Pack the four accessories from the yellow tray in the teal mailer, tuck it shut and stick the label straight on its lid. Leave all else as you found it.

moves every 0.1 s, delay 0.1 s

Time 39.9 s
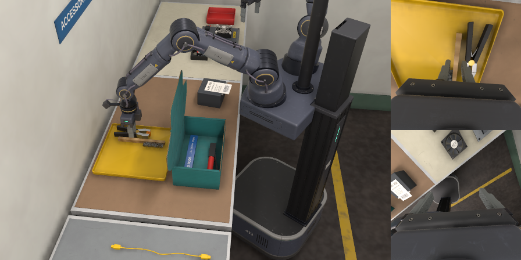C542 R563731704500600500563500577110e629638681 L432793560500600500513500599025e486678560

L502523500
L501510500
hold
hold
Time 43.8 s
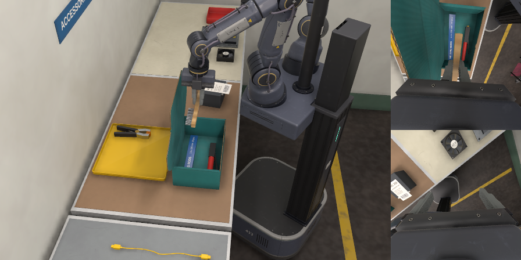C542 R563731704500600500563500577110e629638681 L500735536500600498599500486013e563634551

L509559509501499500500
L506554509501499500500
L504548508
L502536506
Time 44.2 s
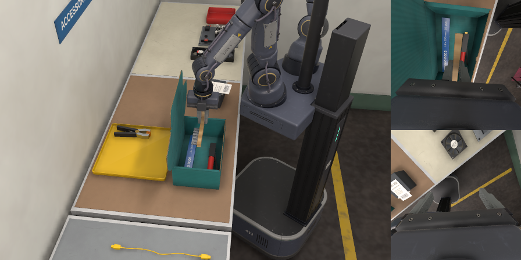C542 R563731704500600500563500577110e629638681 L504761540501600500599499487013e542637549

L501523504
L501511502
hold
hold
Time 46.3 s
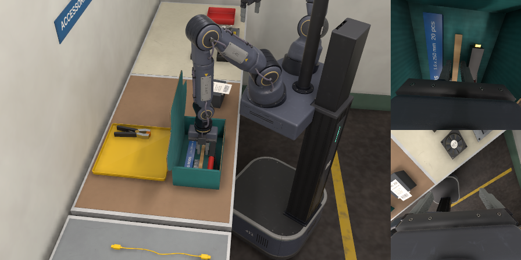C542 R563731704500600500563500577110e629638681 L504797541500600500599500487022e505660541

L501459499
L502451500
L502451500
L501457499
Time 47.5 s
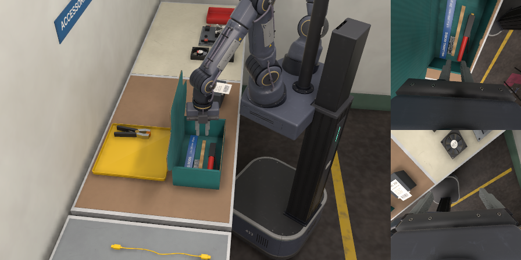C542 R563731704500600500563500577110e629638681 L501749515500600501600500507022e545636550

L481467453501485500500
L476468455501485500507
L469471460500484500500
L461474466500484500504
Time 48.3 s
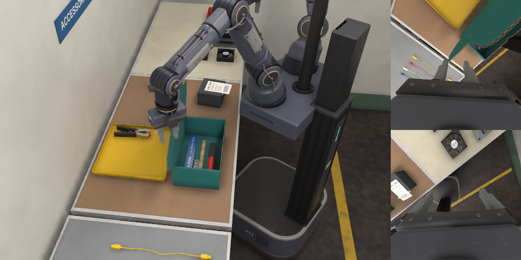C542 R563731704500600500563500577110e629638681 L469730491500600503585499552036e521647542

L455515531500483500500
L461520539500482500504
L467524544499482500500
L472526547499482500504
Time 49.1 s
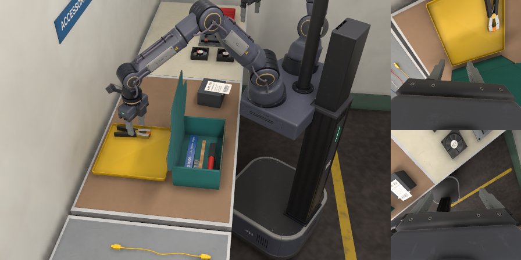C542 R563731704500600500563500577110e629638681 L441752528500600502548498588052e504655555

L489530550499486500500
L491531550499486500500
L493531550500487500500
L494532551500488500500
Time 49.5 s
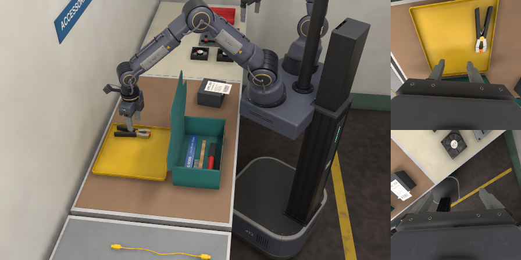C542 R563731704500600500563500577110e629638681 L437766550500600500529500596052e497660566

L496528546500490500500
L498526543500492500500
L499519530500495501500
L500512520500497501500
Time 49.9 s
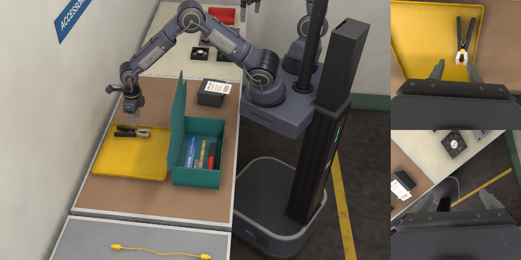C542 R563731704500600500563500577110e629638681 L435777568500600500517500599052e493666576

L501505510
hold
hold
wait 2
L501512500
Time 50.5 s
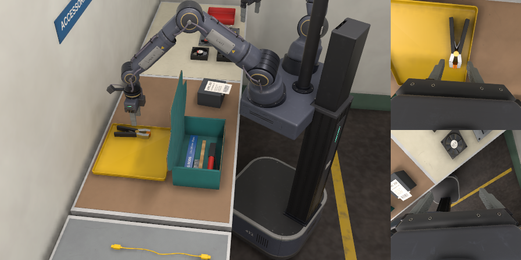C542 R563731704500600500563500577110e629638681 L435779571500600500516500599052e492667577

L501525500
L501534500
L501536500
L501531499
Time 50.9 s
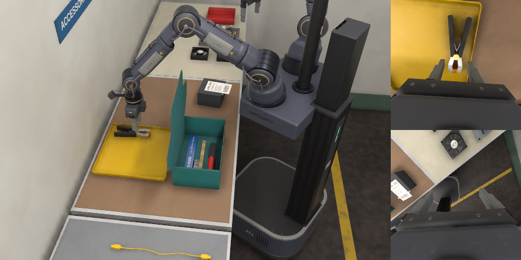C542 R563731704500600500563500577110e629638681 L435791571500600500516500599052e487675578

L501522500
L501511500
hold
hold
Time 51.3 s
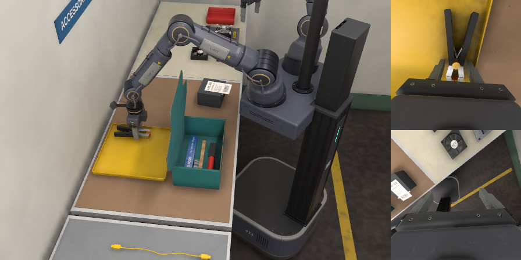C542 R563731704500600500563500577110e629638681 L435799571500600500516500599052e485680578

L501498500500500500460
L501499500500500500460
L501499500500500500460
hold
L501499500500500500460
L501499500500500500462
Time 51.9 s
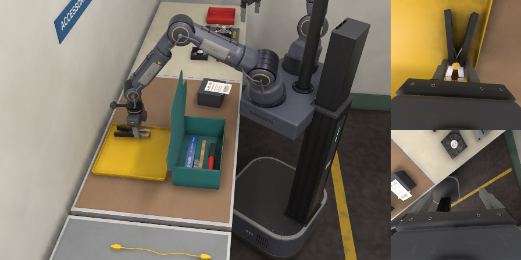C542 R563731704500600500563500577110e629638681 L435799571500600500516500599037e485680578

hold
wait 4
L501487500
L501474499500501500500
L501462494500503501500
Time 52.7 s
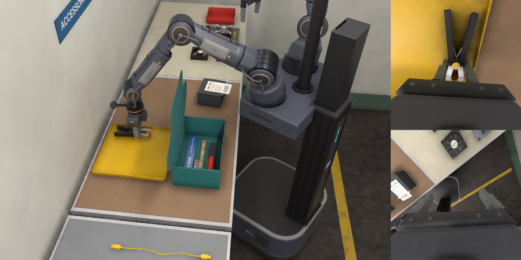C542 R563731704500600500563500577110e629638681 L435796571500600500516500599037e486676578

L501455487500506501500
L502450479499510501500e520470489
L504447474499514501500e523469486
L506446471499517502500
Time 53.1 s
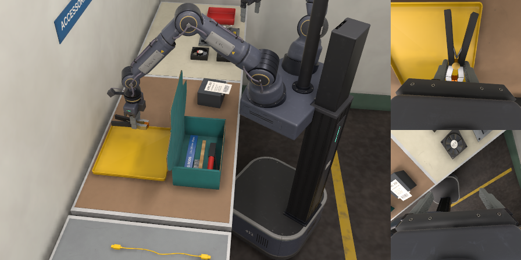C542 R563731704500600500563500577110e629638681 L435776564499600499528501596037e495663572

L507445468498518503500
L509447468498519502500
L510447467498521502500
L512448467499522503500
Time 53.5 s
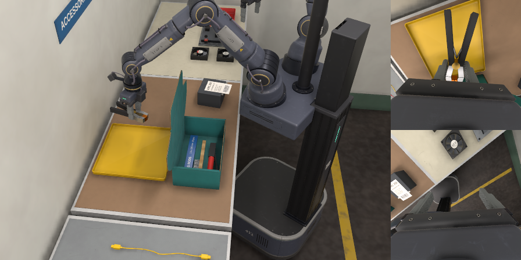C542 R563731704500600500563500577110e629638681 L438753550495600498553505584037e508650562

L515448466499523503500
L518450467498524503500
L520451468498524503500
L523453467498524503500
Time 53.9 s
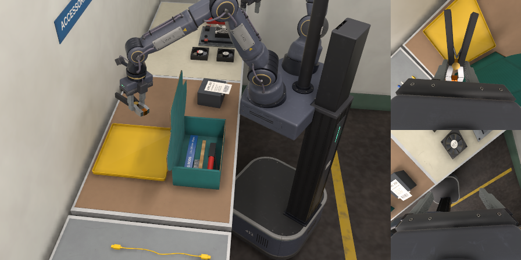C542 R563731704500600500563500577110e629638681 L445731535489599499580509560037e524642554

L527456467498523503500
L533458467498523503500
L538462468498522503500
L544470471498521503500
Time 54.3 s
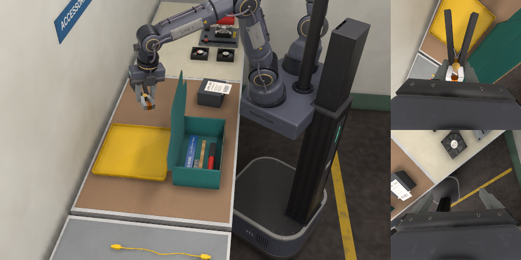C542 R563731704500600500563500577110e629638681 L457712521484599500595515529037e540637549

L550479475498520503500
L554491480498518502500
L556505487498516502500
L552522496499513502500
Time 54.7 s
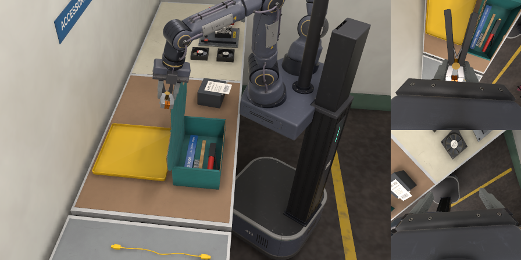C542 R563731704500600500563500577110e629638681 L479706511481598502598519500037e559635548

L547535503499510501500
L536545509499505500500
L527552514
L517555517
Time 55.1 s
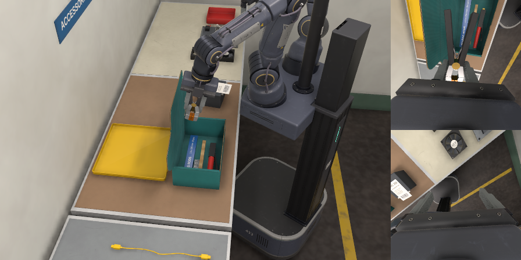C542 R563731704500600500563500577110e629638681 L497723513479598503597521488037e571635549

L508555519500501500500
L502557521
L498556521
L495548518
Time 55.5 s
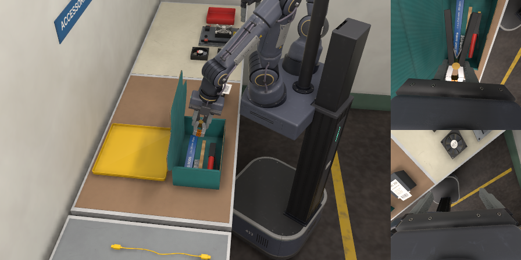C542 R563731704500600500563500577110e629638681 L500748521480598504597521487037e556635547

L494540515
L494532511
L495525508e459510506
L497515505e478508499
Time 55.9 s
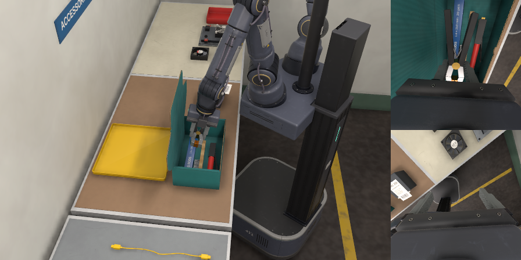C542 R563731704500600500563500577110e629638681 L497765527480598503597520487037e534639551

L500506502
hold
hold
L500499500
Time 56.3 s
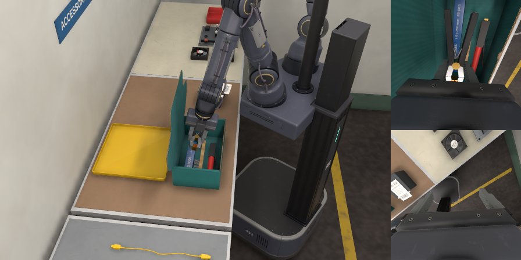C542 R563731704500600500563500577110e629638681 L497768528480598503597521487037e532640550

L498506500e495504493
L497515500e490509485
L496521500e489513478
L494523501e489516473
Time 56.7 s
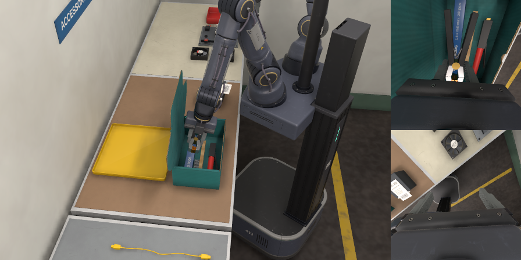C542 R563731704500600500563500577110e629638681 L495774529480598503597520487037e528643545

L494525501e488519470
L493528501e486522468
L492531502e485527467
L493530502
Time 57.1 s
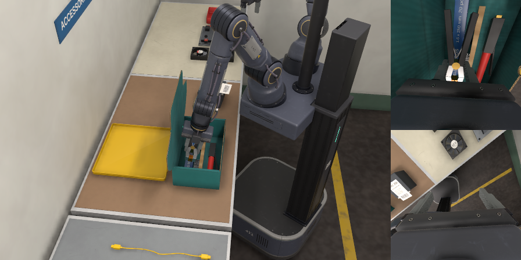C542 R563731704500600500563500577110e629638681 L492787529480598503597520487037e521653531

L495524501
L497515500499500501510
L499506500499500500509
L501500501500500500500
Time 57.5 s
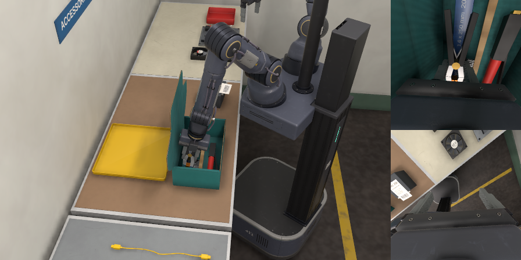C542 R563731704500600500563500577110e629638681 L490795529480598502597520487037e518661524

hold
hold
hold
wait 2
R490497499500495500500 L504488499
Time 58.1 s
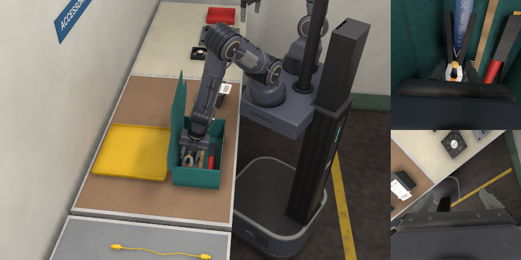C542 R563731704500600500563500577110e629638681 L490794529479598503597521487046e518660524

R478494498500488500495 L506475499
R467492497500480500500 L509462500e522466529
R460490496500473500468 L512453499e532462534
R460490495500468500500 L514454498
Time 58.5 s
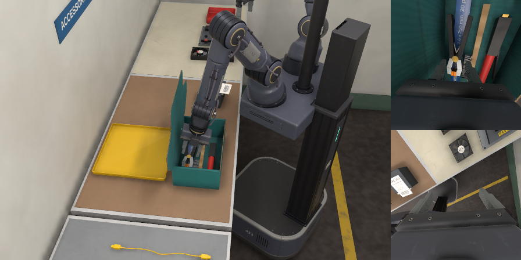C542 R552729703501600500544500590110e619640685 L492782529479598503597521487046e527647536

R461490495500466501460 L513460499
R461490496500465501464 L511465505
R462491496500466501460 L510468513500502499500
R462491495500466500466 L509465524500504499500
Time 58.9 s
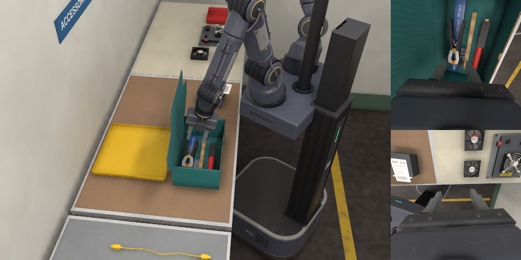C542 R534724702500600500494500600053e606644690 L497765530479598503597521487046e542637549

R461490495500466500500 L510460533500505499500
R460490496500468501500 L509457539499507499500
R461490496500472501500 L506456542499508499497e551494537
R469492496500480501500 L501458543499509499500e544499530
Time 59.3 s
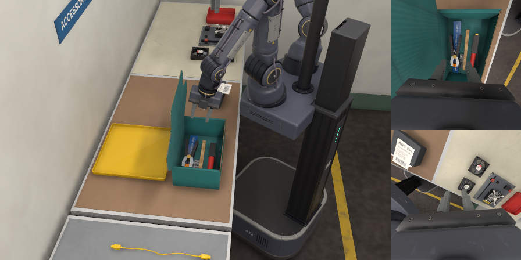C542 R516721700500600500448501585026e591651692 L501747545481598503596519478046e564632564

R478494497500488501500 L496459544499510499500e536502521
R490497498501495500500 L490461545500511499500e523503510
L484463546500511498500
R501499499500500500500 L477467546499511498500
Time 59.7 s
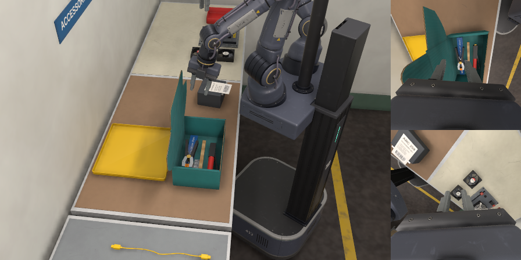C542 R508719699500600500435500576026e585654692 L498730564483599503592517464046e575633570

R501499500 L471471545499511498500
L466476543500512497489e460497479
L463479541500512496485e447500472
L464484536499510497500
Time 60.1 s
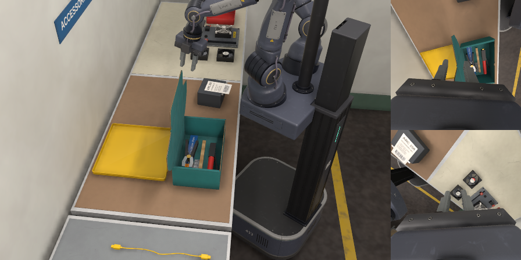C542 R508719699500600500435500576026e586654692 L485718583489599503585511448028e559632561

L467487530499509498500
L467487528500509498500e421532450
L463488530500509497500e415541467
L459490534499509497500e417543493
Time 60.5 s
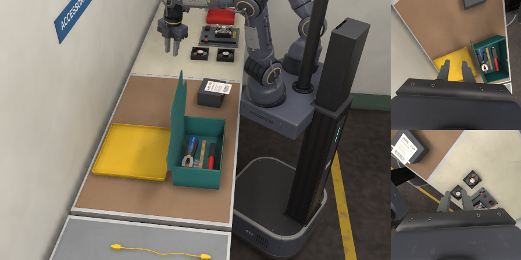C542 R508718699500600500435500576026e586654692 L469712597494600502577507437028e526644543

L457490536499509497497e429540517
L458488537499508497500e440536533
L462487535499507498500e452531542
L467487531499506499500
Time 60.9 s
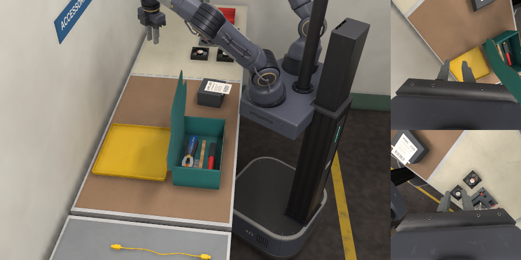C542 R508719699500600500435500576026e586654692 L451707612499600501569501428025e499660555

L476489523499504500500
L485492515
L494495507500501501500
hold
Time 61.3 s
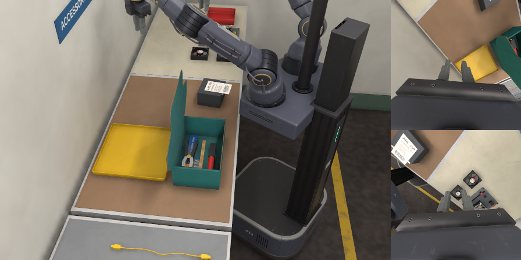C542 R508719699500600500435500576026e586654692 L441704622501600500566500425025e493665567

L501499500
hold
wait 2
R502499500
L503499500
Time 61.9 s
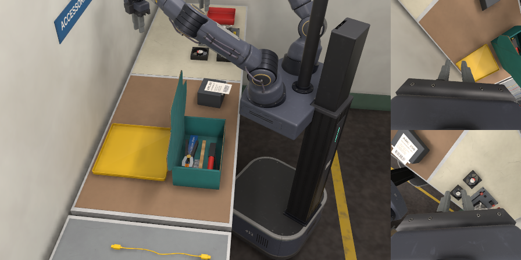C542 R508719699500600500435500576026e586654692 L441704622500600500566500424025e493665567

R502499500
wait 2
B500500501
B498501507
B495503518
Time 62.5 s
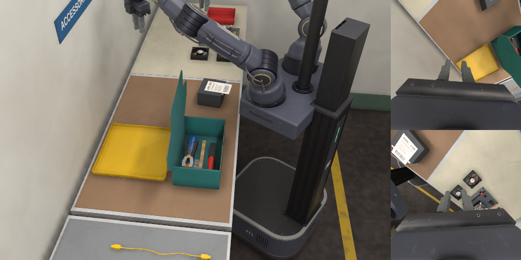C542 R508718698500600500435500576026e585654691 L441704621500600500566500425025e494665565

B492505530
B489506542
L501499498 B486507552
B484508561
